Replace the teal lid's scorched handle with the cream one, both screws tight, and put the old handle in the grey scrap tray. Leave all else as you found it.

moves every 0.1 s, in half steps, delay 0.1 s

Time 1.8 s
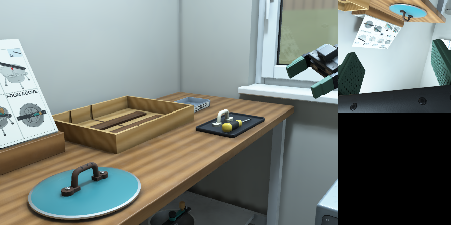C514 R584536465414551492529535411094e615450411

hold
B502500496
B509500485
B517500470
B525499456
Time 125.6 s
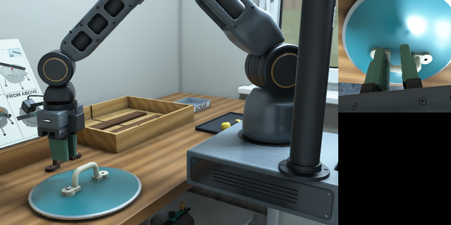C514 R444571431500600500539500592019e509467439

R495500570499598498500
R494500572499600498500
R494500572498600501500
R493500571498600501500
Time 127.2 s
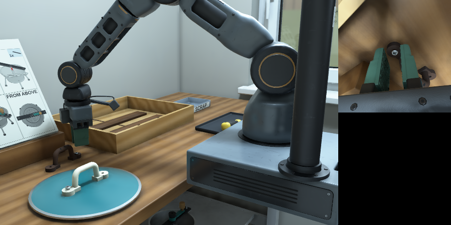C514 R440582480500600500546500411019e502476464

hold
hold
hold
R499504498
R499510498500498500500
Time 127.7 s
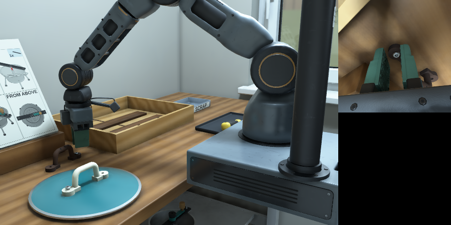C514 R440582481500600500545500411019e501477464

R498518501
R496522502500496500500
R498522501
R499516498
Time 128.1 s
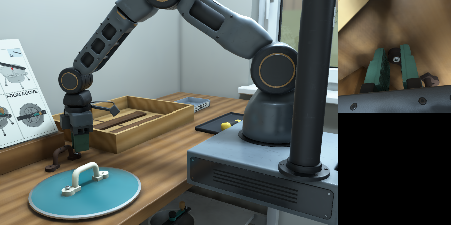C514 R439586481500600500547500412019e500479464

R499510498
R500506500
hold
hold
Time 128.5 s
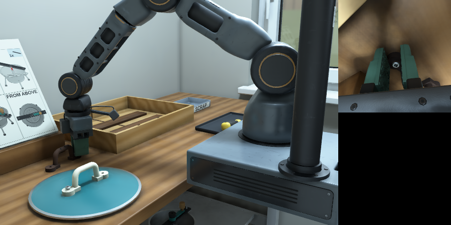C514 R439588480500600500548500412019e499480464

R500502500500500500494
hold
hold
R501502502500500500495
R501502502500500500496
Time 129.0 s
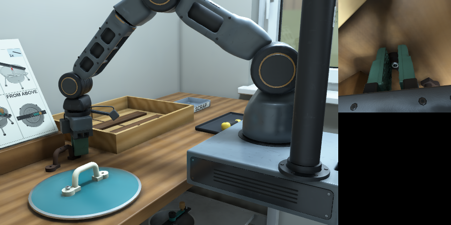C514 R439588480500600500548500412010e499480465

R500502500500500500497
R500502500
R500502500500500500497
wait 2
R500498500
R500494500
R500480500
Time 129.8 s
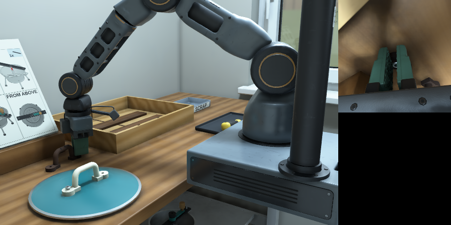C514 R439588481500600500548500412010e499480465

R502464499
R502446499
R504436494
R515440477500502500500
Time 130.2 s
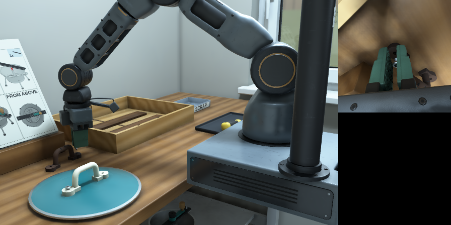C514 R439579480499600500548500412010e504474463

R529452456499504498500
R543468431499508498500
R555486409500510500500
R562496397500510500500
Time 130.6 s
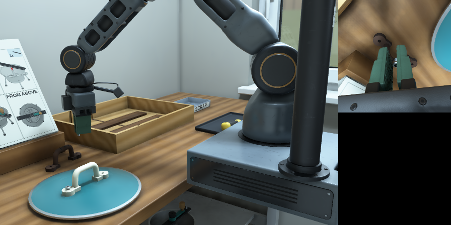C514 R447570468500600500544500410010e512464456

R564500396500508500500
R558508403497508499500
R552518413497508499500
R539528435
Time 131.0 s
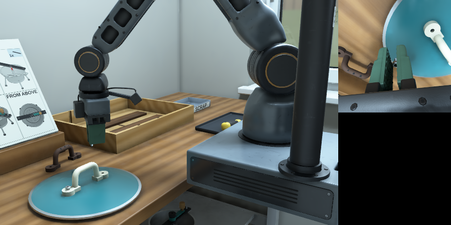C514 R460571447500600500538500407010e519459446

R527534457500504500500
R513530478
R504522491
R501510497
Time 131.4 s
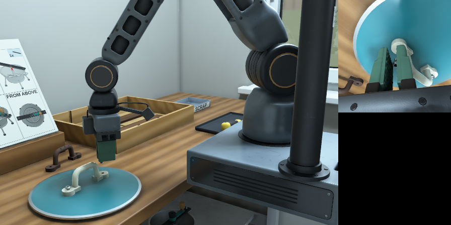C514 R465577438500600501535501406010e517460443

R500502500
hold
hold
R500504500
R502506499
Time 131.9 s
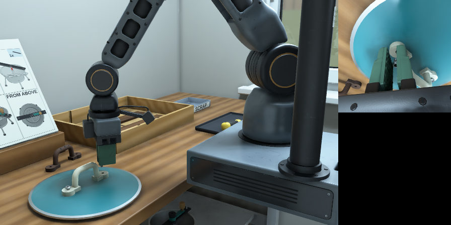C514 R465578438500600500535500406010e516460443

R502512499
R502516499
R502514499
R501510497
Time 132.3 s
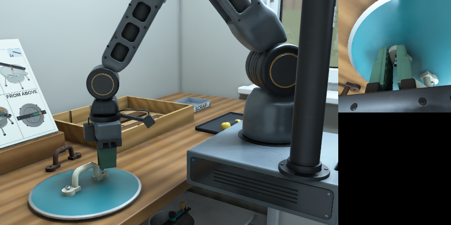C514 R466581438500600500535500406010e515462443

R502508499
R500506500
hold
hold
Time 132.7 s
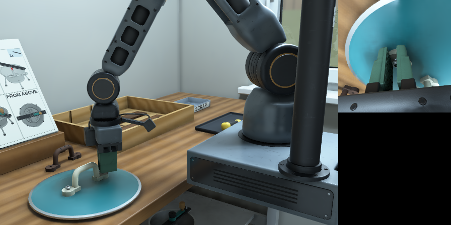C514 R466582438500600500535500406010e514462443

hold
R500500500
R500502500
R500504500
R500506500
hold
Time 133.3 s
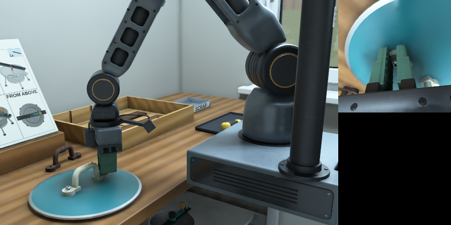C514 R466583438500600500535500406010e513463443

hold
R500502500500500500509
hold
hold
hold
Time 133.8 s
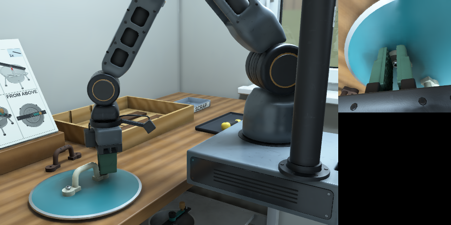C514 R466583438500600500535500406018e513463443

hold
hold
R500492500500500500540
R499482503500498500540
R497468504500492500540
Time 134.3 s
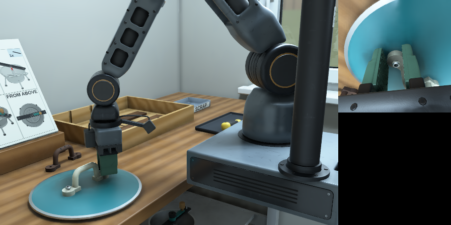C514 R466582438500600500535500406032e514462443

R495460507501484502540
R485462514505466504539
R476470523508444507500
R466484531512424510500
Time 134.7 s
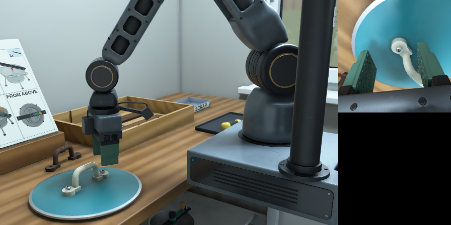C514 R464575440498600501549502413063e518459444

R462492535514410511500
R461496538519406511500
R460498541522404509500
R459498539526404507500
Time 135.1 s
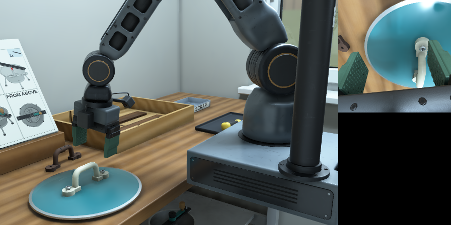C514 R456573447487599507591514460084e518459446

R459496539528406506500
R459494539531406504500
R459496539533408503500
R460500536535412502500
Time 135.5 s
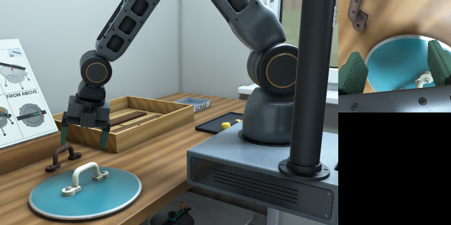C514 R446572457474596514588518543084e515461449

R462504535534420501500
R468510530529436499500
R476516523521456501500
R485518514512476501500
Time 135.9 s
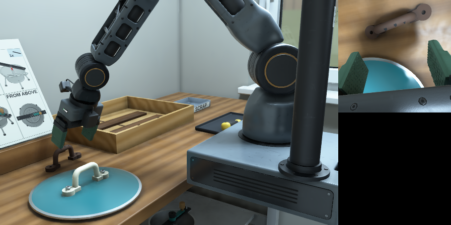C514 R438574464465592517551503586084e511464451

R495514507504490500500
R497508504
hold
hold
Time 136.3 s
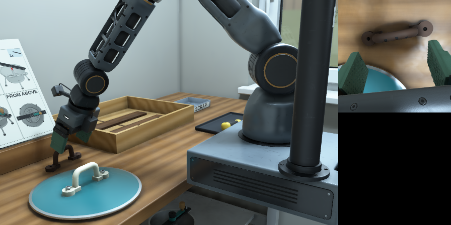C514 R437576465463591518544500590084e510466452

hold
R498502501
R495506503
R488514508
R481520512500498500500
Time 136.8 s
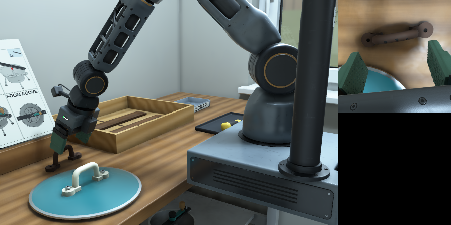C514 R436577466463591518544500590084e508467452

R478524514
R478524514500498500500
R481520512
R484516508
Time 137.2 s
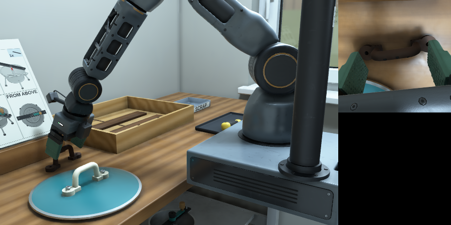C514 R432582468463591517543500590084e504471454

R491510505
R495504503
hold
hold
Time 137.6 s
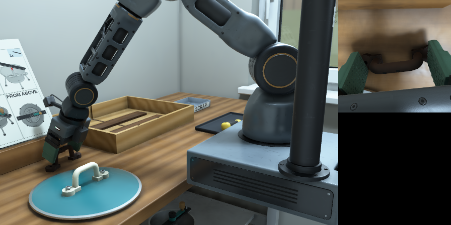C514 R429584469463591517543500590084e502474455

hold
R500500500500500500460
R500500500500500500460
R500500500500500500460
R500500500500500500460
R500500500500500500460
